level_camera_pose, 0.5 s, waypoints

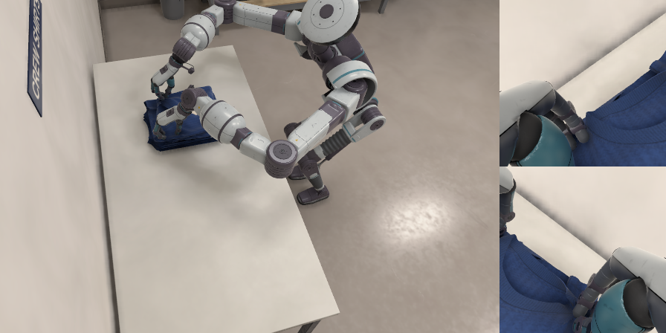R -320 1396 1373, -1 100 -1, -92 -2 -38, 0, tips 23 54 151, 30 73 154, 6 66 152. L -276 1421 1166, -1 100 0, 97 1 22, 40, tips 21 -28 153, 30 -88 154, 6 -88 154. Base. Camera 1509, 5 82 57, 100 -6 0
R420849593499600499408498462000t500500500i500500500m500500500 L431855542499600500597501522040t500500500i500500500m500500500 B500500500

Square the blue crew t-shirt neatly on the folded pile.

Rt501515494i500484494m500498499 L432856542499600500597501522012t502478495i500513497m500507498
